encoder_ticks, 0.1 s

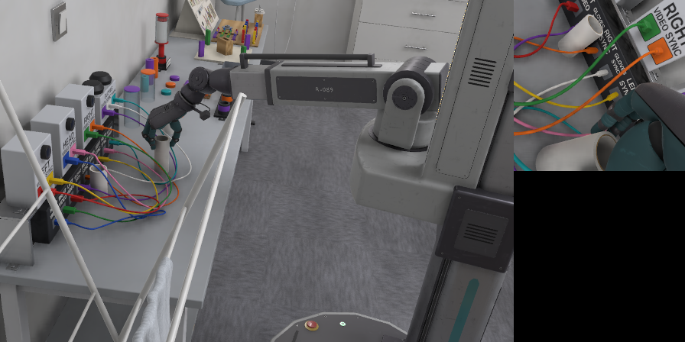R joints 9 77 89 25 -46 -64, 702 -41 94, 13 -20 -97, 79 62 -2, 40, tips 15 17 122, 21 72 123, 4 73 123, -12 66 120, -28 68 108. Torso joints 701. Base. Camera 51 1366 874, 22 -85 -48, -95 -30 10
2145,2925,89,2327,1528,1325,40,15,17,122,21,72,123,4,73,123,-12,66,120,-28,68,108,701,0,0,2048

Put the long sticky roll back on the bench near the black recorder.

2145,2938,87,2322,1517,1332,54,15,10,122,21,82,123,4,82,123,-12,78,120,-28,80,107,702,0,0,2048
